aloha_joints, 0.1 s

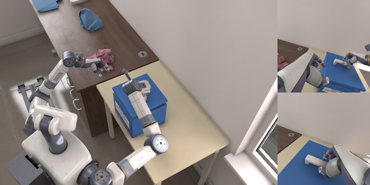R joints 76 10 -60 87 36 -92 89, 650 49 285, 14 38 -91, 94 -35 0, 9, tips 16 30 124, 16 61 126, 7 45 62, -10 42 56, -22 42 51. L joints 43 51 -8 110 79 -77 56, 560 242 361, 7 -77 -64, -100 -10 0, 20, tips 15 -22 124, 15 -71 125, 6 -43 74, -10 -41 66, -21 -39 59. Torso joints 635. Base. Camera -168 -653 1557, 48 42 -77, 65 -76 -1
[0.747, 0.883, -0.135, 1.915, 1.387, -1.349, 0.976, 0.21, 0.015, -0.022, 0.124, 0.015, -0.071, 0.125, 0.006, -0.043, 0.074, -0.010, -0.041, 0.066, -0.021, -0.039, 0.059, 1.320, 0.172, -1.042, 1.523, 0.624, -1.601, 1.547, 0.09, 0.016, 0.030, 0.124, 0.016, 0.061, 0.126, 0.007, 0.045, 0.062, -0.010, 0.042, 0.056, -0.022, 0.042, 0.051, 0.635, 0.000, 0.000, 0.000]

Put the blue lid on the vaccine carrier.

[0.746, 0.883, -0.135, 1.916, 1.388, -1.349, 0.977, 0.20, 0.016, -0.023, 0.124, 0.015, -0.071, 0.125, 0.006, -0.044, 0.074, -0.010, -0.041, 0.065, -0.021, -0.039, 0.059, 1.317, 0.168, -1.049, 1.526, 0.616, -1.614, 1.555, 0.00, 0.018, 0.045, 0.120, 0.018, 0.045, 0.121, 0.007, 0.045, 0.062, -0.010, 0.041, 0.057, -0.022, 0.042, 0.051, 0.635, 0.000, 0.000, 0.000]
